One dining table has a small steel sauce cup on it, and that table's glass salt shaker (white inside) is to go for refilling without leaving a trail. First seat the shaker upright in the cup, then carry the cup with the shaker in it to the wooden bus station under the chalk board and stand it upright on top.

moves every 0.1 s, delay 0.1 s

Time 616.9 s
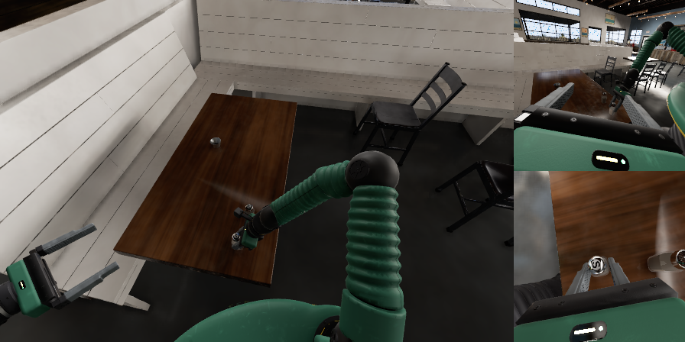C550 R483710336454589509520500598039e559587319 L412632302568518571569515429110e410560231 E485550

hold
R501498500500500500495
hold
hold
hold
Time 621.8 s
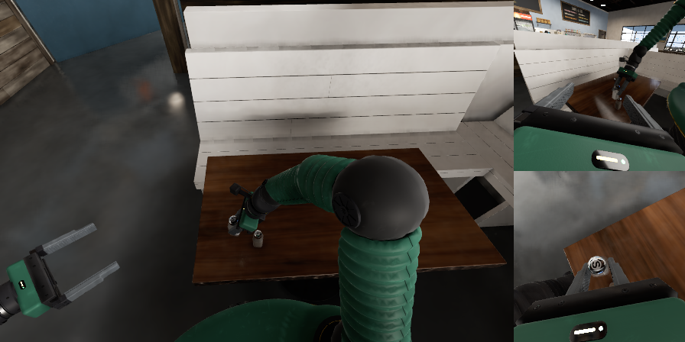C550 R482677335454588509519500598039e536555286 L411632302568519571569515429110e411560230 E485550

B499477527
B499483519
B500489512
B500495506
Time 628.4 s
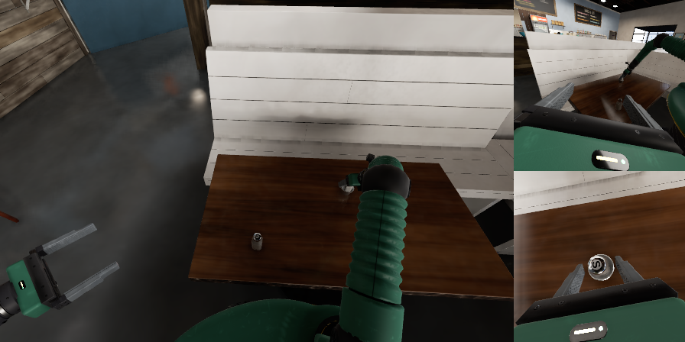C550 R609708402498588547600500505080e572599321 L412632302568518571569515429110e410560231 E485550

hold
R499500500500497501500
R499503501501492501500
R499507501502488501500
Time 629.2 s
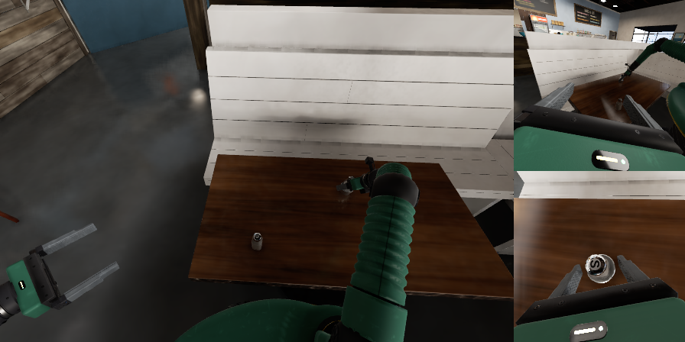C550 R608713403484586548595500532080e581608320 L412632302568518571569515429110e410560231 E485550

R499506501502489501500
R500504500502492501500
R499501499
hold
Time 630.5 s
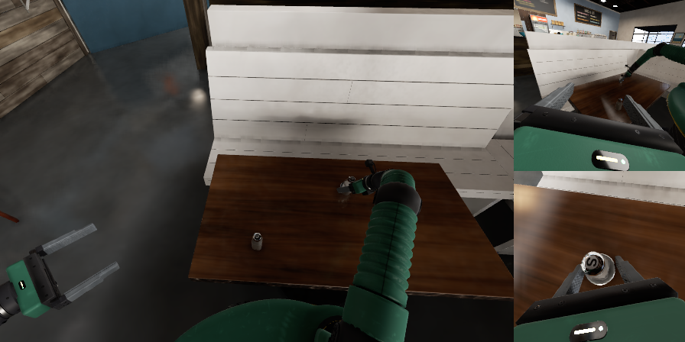C550 R608715403477585548590501543065e584613319 L412632302568519571569515429110e410560231 E485550

R500498499500500500495
hold
R499498499500500500495
hold
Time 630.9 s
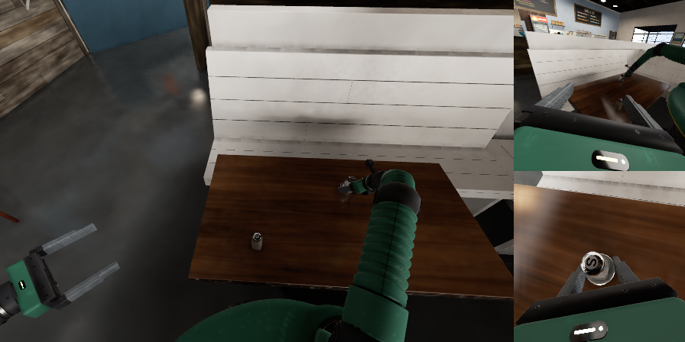C550 R608715403477585548590501543057e584613320 L412632302568519571569515429110e410560231 E485550

R500498499500500500495
hold
R500498499500500500495
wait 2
R499489499501501499500
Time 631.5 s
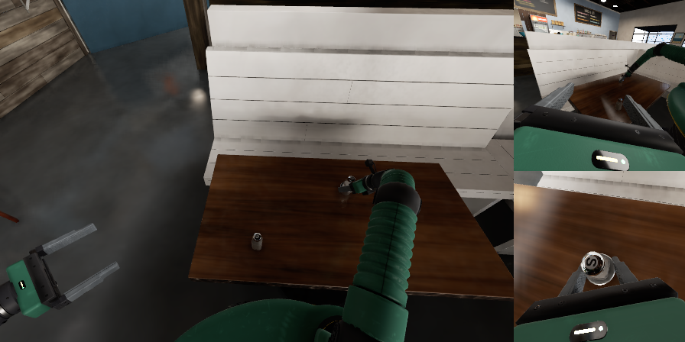C550 R608715403477585547590501543057e584613320 L412632302568519571569515429110e410560231 E485550

R499477499
R498465498
R494457497499499500500
R486452496499498500500
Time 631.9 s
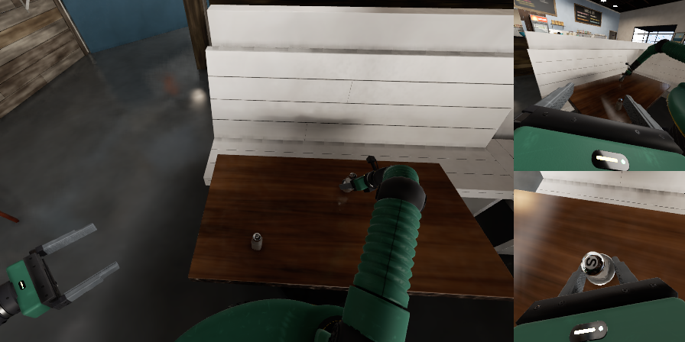C550 R607705403478585548591499542057e581602318 L412632302568519571569515429110e410560231 E485550

R477451494500497500500
R472451492500497500500
R469452491499496500500
R468452491499496500500
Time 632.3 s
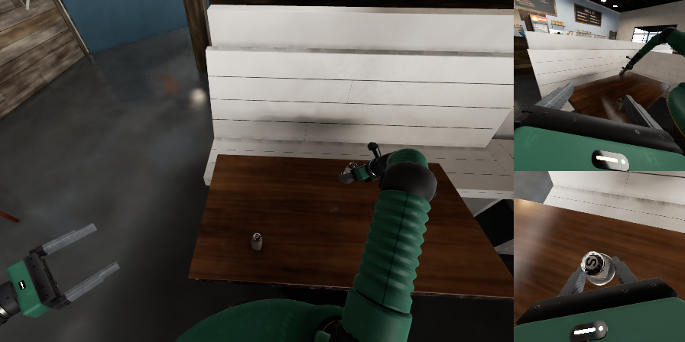C550 R598686401477585548589499545057e573585313 L412632302568518571569515429110e410560231 E485550

R468453492500496500500e475469487
R469453492499496501500
R468453492499496501500
R466455491500496500500
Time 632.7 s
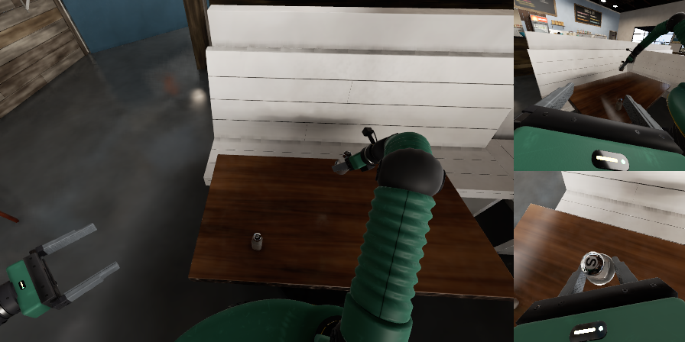C550 R585666398474585546587499550057e563572306 L412632302568518571569515429110e410560231 E485550

R464457490500496500500
R460461490499496500500
R457464490499497500500
R456466489500497500500
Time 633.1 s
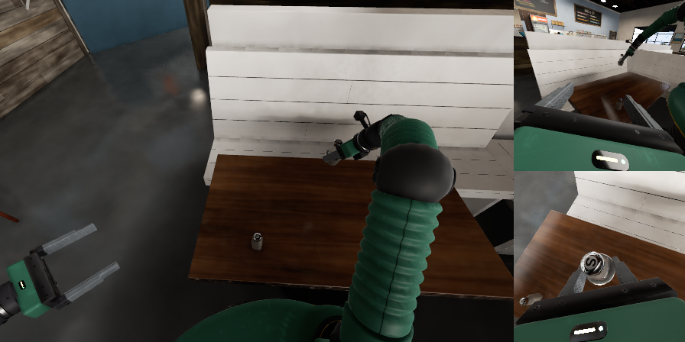C550 R569650395472585545584499554057e554562297 L412632302568518571569515429110e410560231 E485550

R456467488500497501500
R456467489499497501500
R456467489499497500500
R456467489500497500500
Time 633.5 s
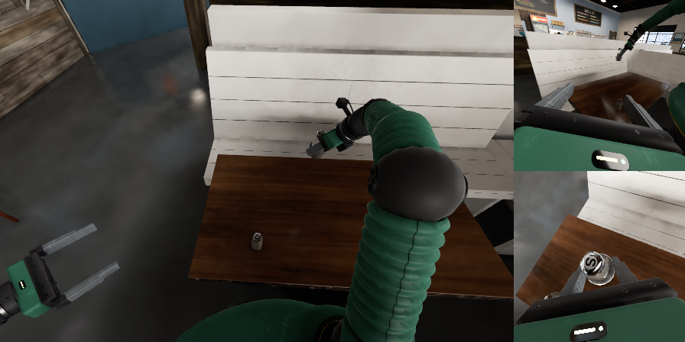C550 R550636390470585543582499557057e548556288 L412632302568518571569515429110e410560231 E485550

R456467489500497500500
R457468489500497501500
R460469490500497501500
R466473491500497500500
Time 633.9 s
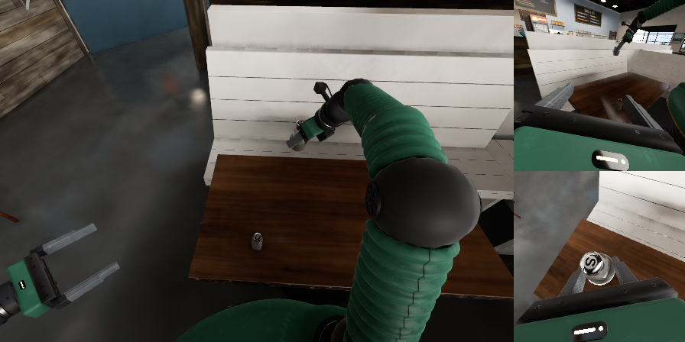C550 R531623386468585542580499561057e544552280 L412632302568518571569515429110e410560232 E485550

R473479493
R485487496500499501500
hold
hold
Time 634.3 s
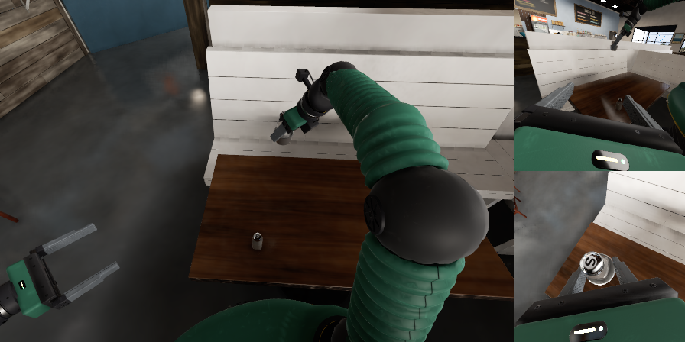C550 R522616384468585541578499562057e543552278 L412632302568518571569515429110e410560232 E485550

hold
hold
hold
hold
R503499499
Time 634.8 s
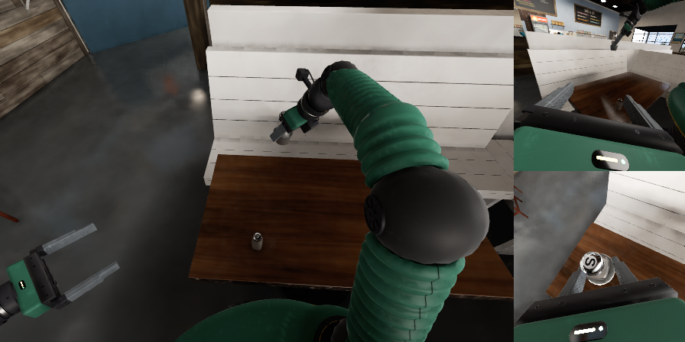C550 R522616384467585541578500562057e543552278 L412632302568518571569515429110e410560231 E485550

hold
hold
R501498498
hold
E507492
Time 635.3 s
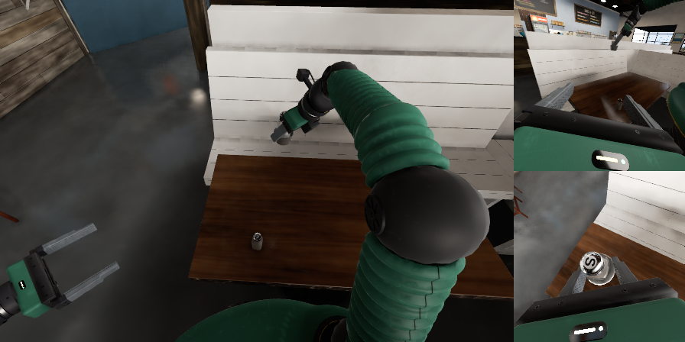C550 R522616384467585541578500562057e543551278 L412632302568518571569515429110e410560231 E485550

E524469
E544444
E555430
E548439
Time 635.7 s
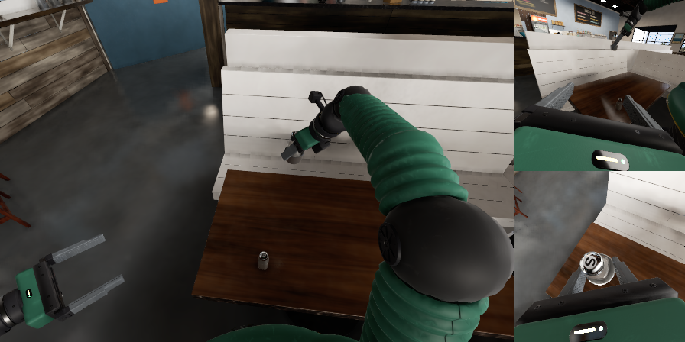C541 R539619379472585545585500553057e548554271 L420635311576518562560515422110e411562241 E492541

hold
hold
hold
hold
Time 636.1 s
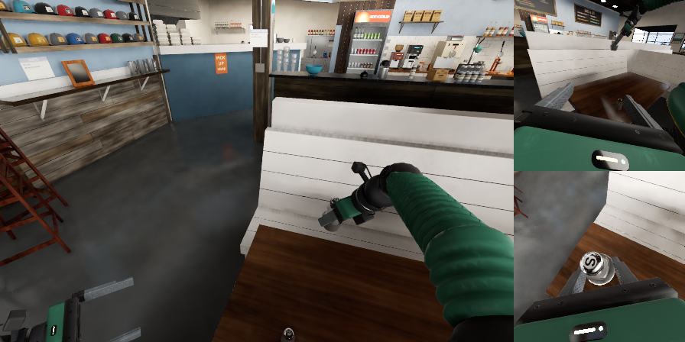C532 R559622372478585548591500541057e553557264 L432638320584518552549515414110e413565252 E500532

hold
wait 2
B501501502
B503505506
B507510513
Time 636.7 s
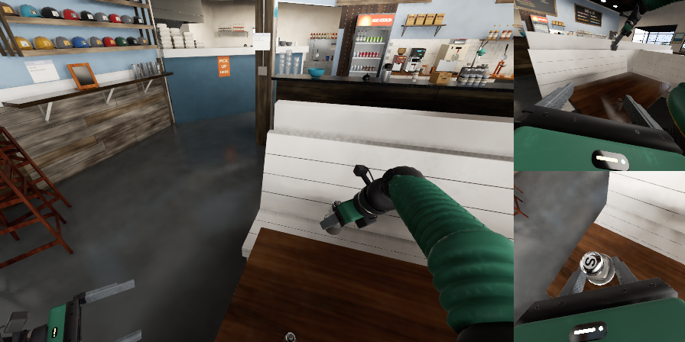C531 R558622372478585548591500541057e552557265 L432638321584519551549515414110e412566253 E500531

B511516522
B515521529
B518527536
R495497500500500499500 B522532543
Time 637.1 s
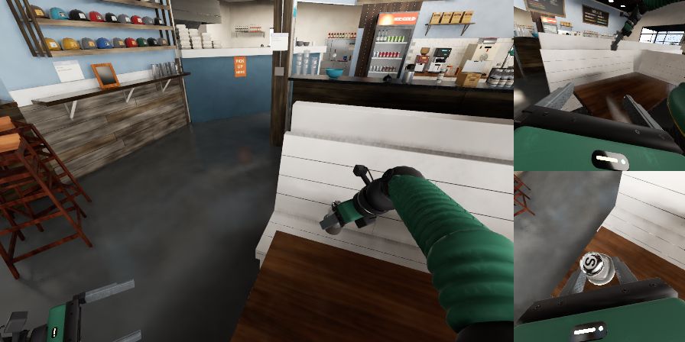C531 R558623372478585548591500541057e551558264 L431638321584519551549515414110e410566252 E500531

R497497499 B525536550
B527540556
B529545561
B532549566
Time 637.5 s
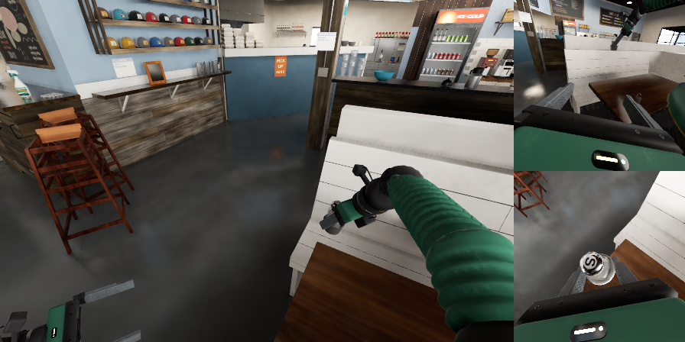C532 R558623372478585548591500541057e551558264 L431638321584519551549515414110e411566252 E500531

B534552570
B535554573
B536557576
R498497497 B537559579
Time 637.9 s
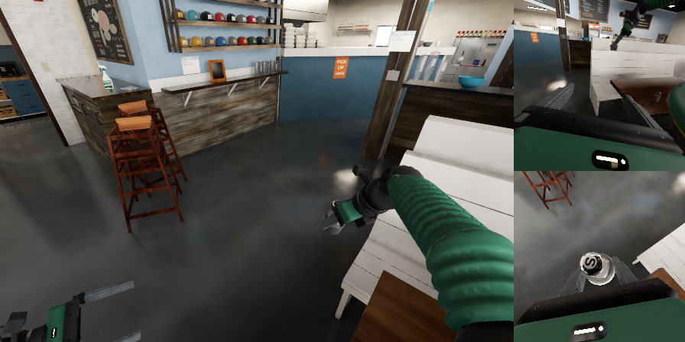C532 R558623372479585548591500541057e551557264 L431638320584519551549515414110e411566252 E500531

B538559580
B538559580
B538560580
B537560579
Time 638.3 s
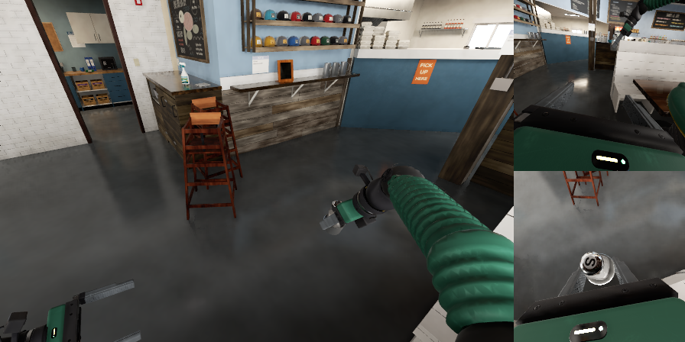C532 R558623372479585548591500541057e552557263 L432638320584519551549515414110e412565251 E500531

B537558578
B536555575
B534553572
B532551568
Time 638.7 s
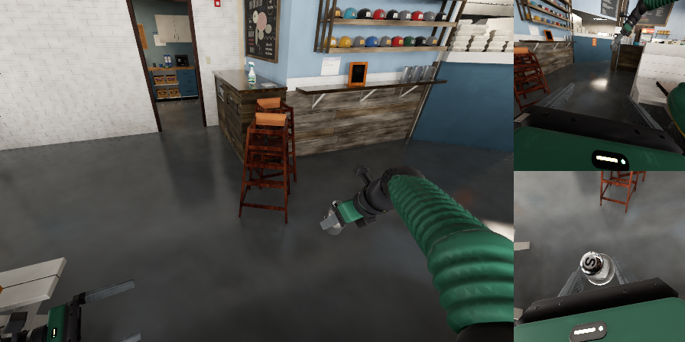C532 R559622372479585548591499541057e553557263 L432638320584518551549515414110e413565251 E500531

B531547563
B528542558
B525538553
B523534546
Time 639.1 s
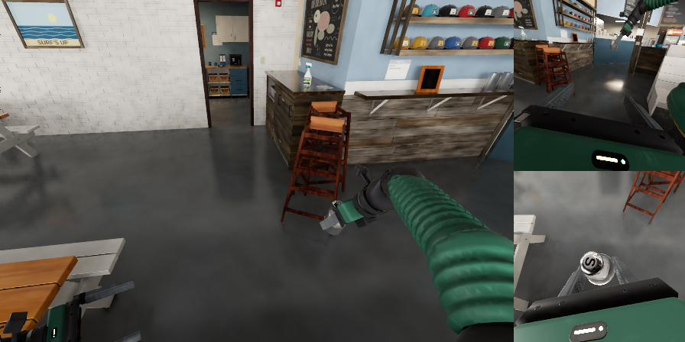C532 R559622372479585548591499541057e554557263 L432639320584518551549515414110e414565251 E500531

B520529539
B516524533
B513518526
B509513518
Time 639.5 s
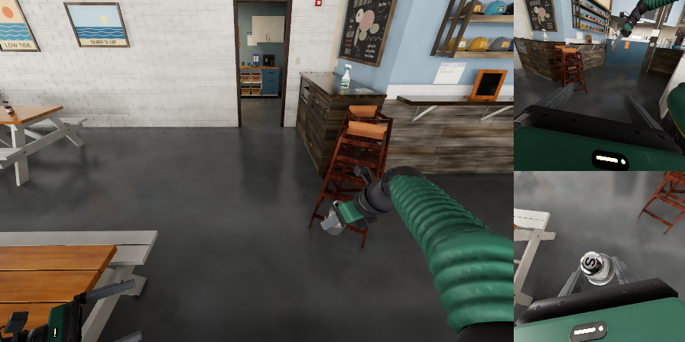C532 R560622372479585548591499541057e555557264 L433639320584518551549515414110e415565252 E500531

B505507510
hold
hold
hold
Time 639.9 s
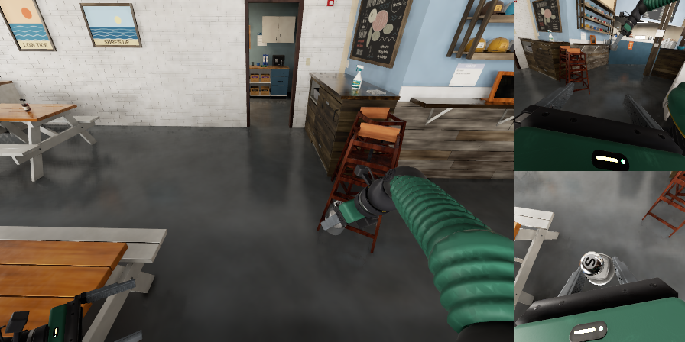C532 R560622372479585548591499541057e554557264 L433638320584518551549515414110e414565252 E500531

hold
hold
hold
hold
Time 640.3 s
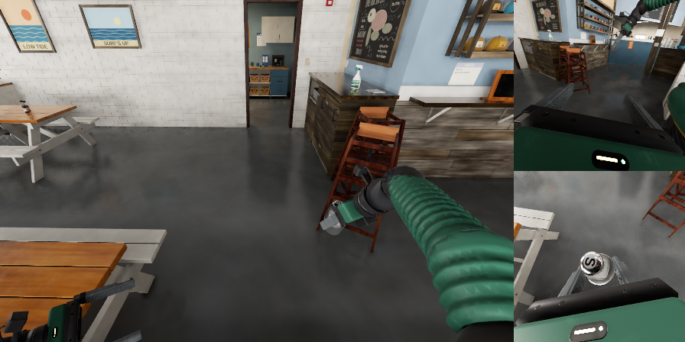C532 R559622372479585548591499541057e553557264 L432638321584518551549515414110e413566252 E500531

hold
hold
hold
B501500500
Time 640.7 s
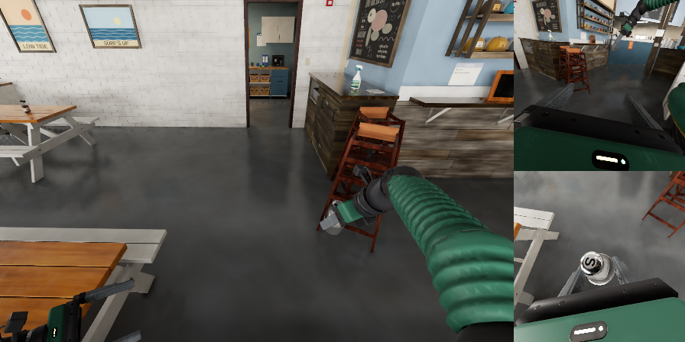C531 R559622372479585548591499541057e553557264 L432638321584518551549515414110e413566252 E500531

B504500500
B508500500
B511500500
B514500500
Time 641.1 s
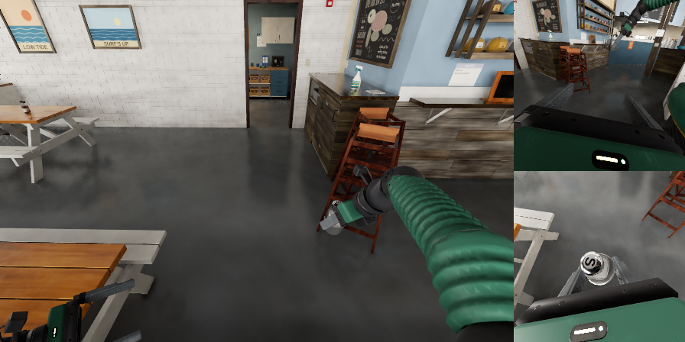C531 R559622373479585548591499541057e553558265 L432638321584518551549515414110e413566253 E500531

B517500499
B521500499
B524500499
B527500499
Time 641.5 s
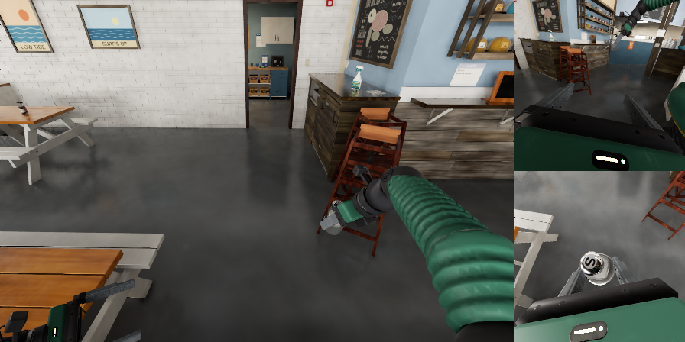C531 R559622373479585548591499541057e553558265 L432638321584518551549515414110e413566253 E500531

B530500500
B533500500
B536500499
B539500499
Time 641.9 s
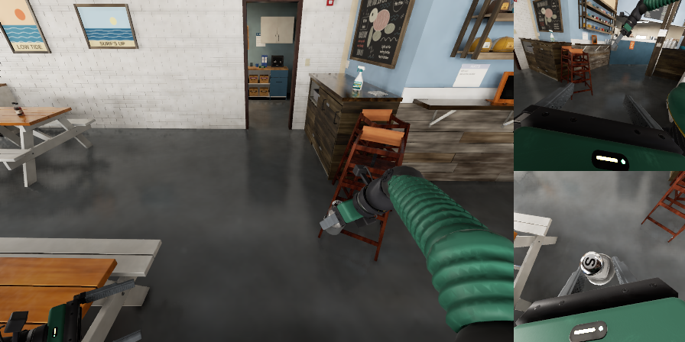C531 R559622373479585548591499541057e553558265 L432638321584518551549515414110e413566253 E500531

B542500499
B545500498
B548500498
B550500499
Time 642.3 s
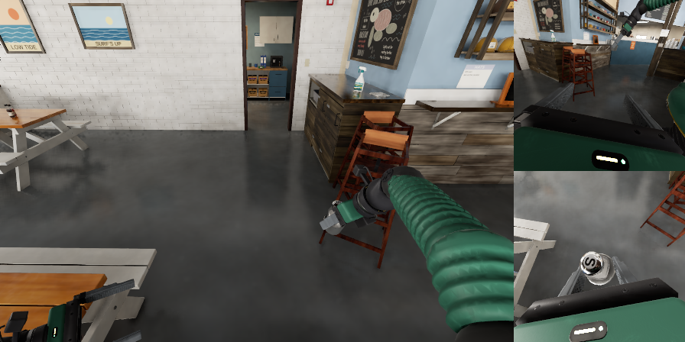C531 R559622373479585548591499541057e553558265 L432638321584518551549515414110e413566253 E500531

B552500499
B555500499
B557500499
B559500498
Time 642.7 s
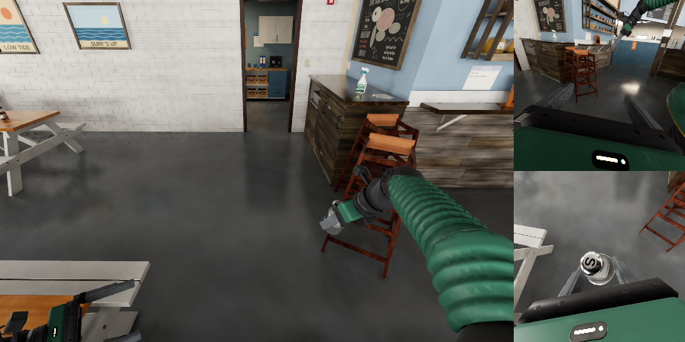C531 R559622373479585548591499541057e553558265 L432638321584518551549515414110e413566253 E500531

B561499498
B563499498
B565500498
B567500498
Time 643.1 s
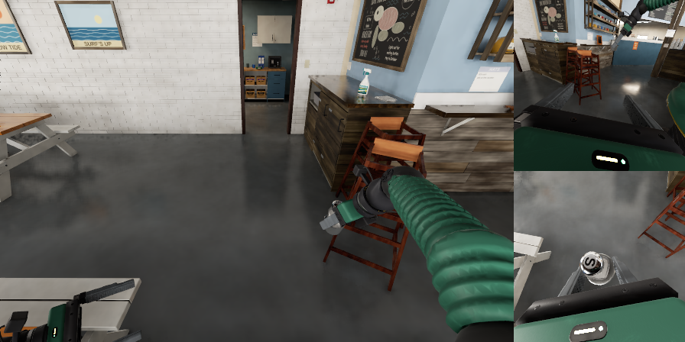C531 R559622373479585548591499541057e553558265 L432638321584518551549515414110e413566253 E500531

B568500499
B569500499
B570500498
B572500498
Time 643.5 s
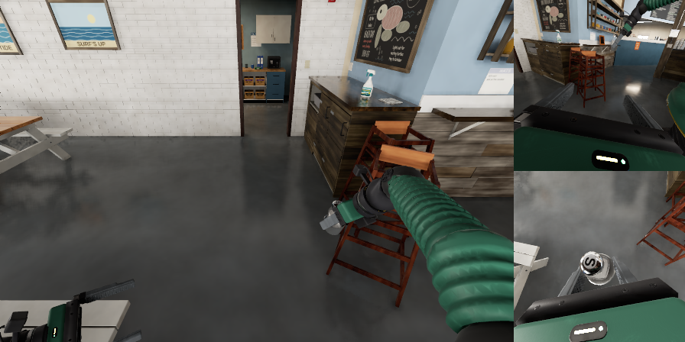C531 R559622372479585548591499541057e553558264 L432638321584518551549515414110e413566252 E500531

B573500498
B573500498
B573500498
B574499498
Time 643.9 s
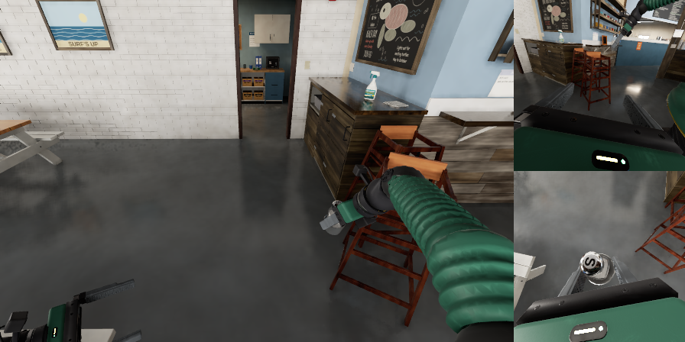C532 R559622372479585548591499541057e553557264 L432638321584518551549515414110e413566252 E500531

B575499498
B575500498
B575500498
B575500498
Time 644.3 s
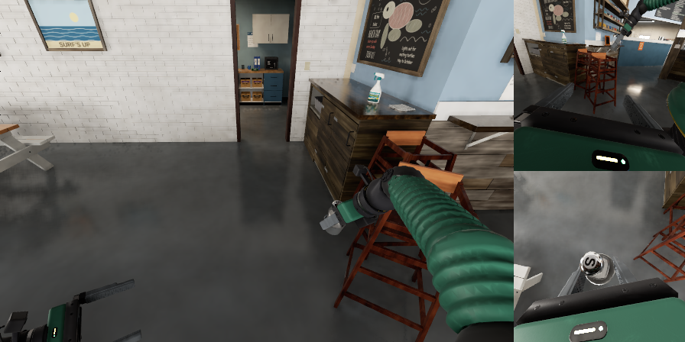C532 R559622372479585548591500541057e553557264 L432638321584518551549515414110e413566252 E500531

B575500498
B574500498
B573500498
B573500498
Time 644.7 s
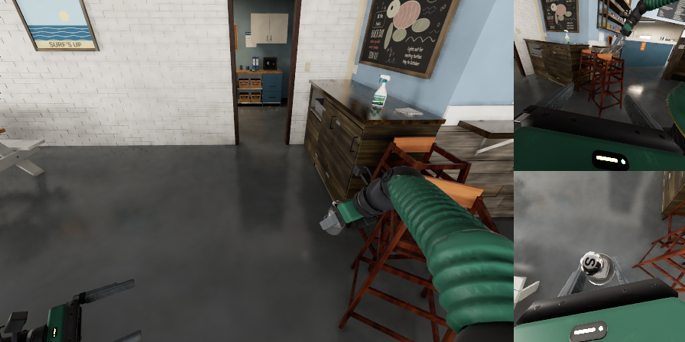C532 R559622372479585548591499541057e553557264 L432638320584518551549515414110e413566252 E500531

B572500498
B571500498
B570500498
B569499499
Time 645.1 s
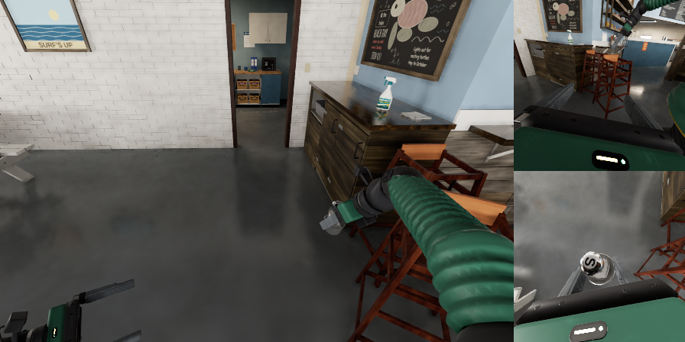C532 R559622372479585548591499541057e553557264 L432638320584518551549515414110e413566252 E500531

B567499499
B565500498
B564500498
B562500498
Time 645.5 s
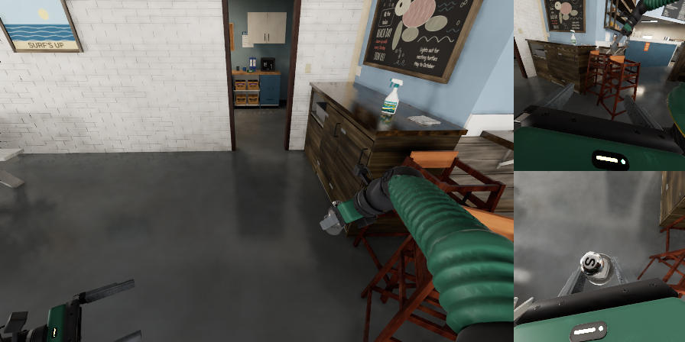C532 R559622372479585548591500541057e553557264 L432638320584518551549515414110e413566252 E500531

B560500498
B558500499
B556500499
B553500499
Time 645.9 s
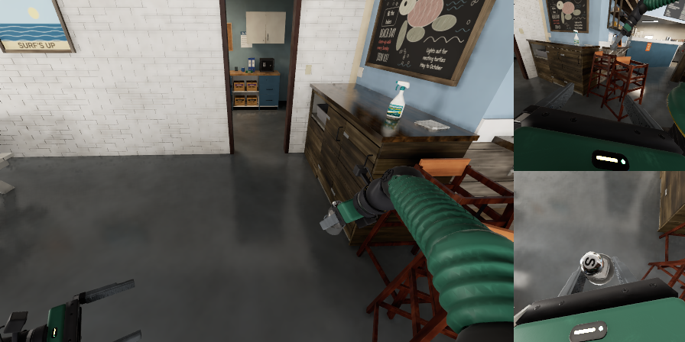C532 R559622372479585548591499541057e553557264 L432638320584518551549515414110e413565252 E500531

B551500499
B548500498
B546500498
B543500499
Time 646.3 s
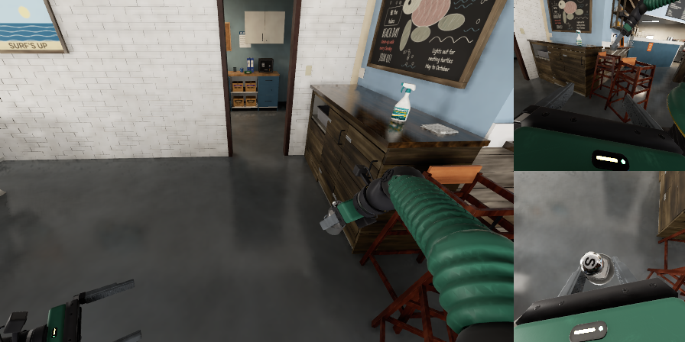C532 R559622372479585548591499541057e553557264 L432638320584518551549515414110e413565252 E500531

B540500499
B538500499
B535500499
B531500499
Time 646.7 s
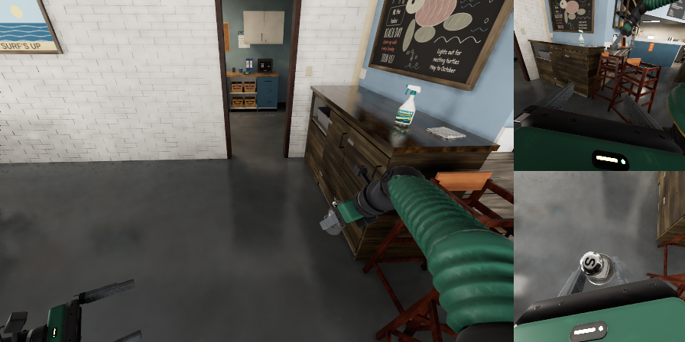C532 R559622372479585548591499541057e553557264 L432638320584518551549515414110e413565252 E500531

B528500500
B526500500
B522500499
B519500499
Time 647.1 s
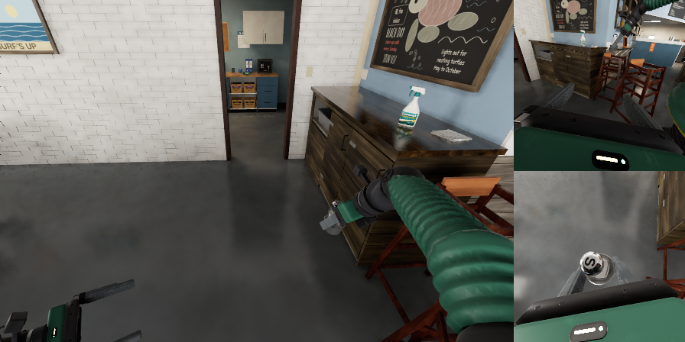C532 R559622372479585548591499541057e553557264 L432638320584518551549515414110e413565252 E500531

B516500500
B512500500
B509500500
B506499500
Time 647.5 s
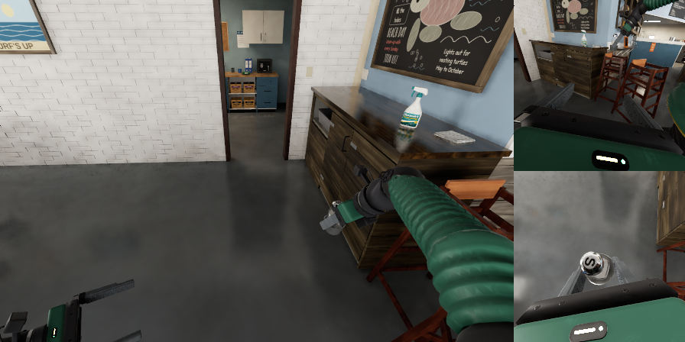C532 R559622372479585548591499541057e553557264 L432638320584518551549515414110e413565252 E500531

hold
B501500500
B504500499
B508500499
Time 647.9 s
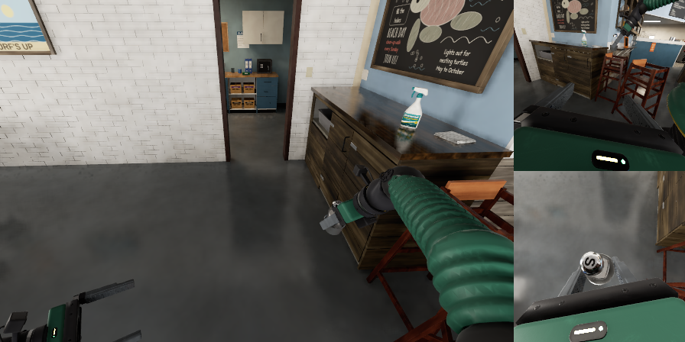C531 R559622373479585548591499541057e553558265 L432638321584518551549515414110e413566253 E500531

B511500499
B514500499
B517500499
B521499498
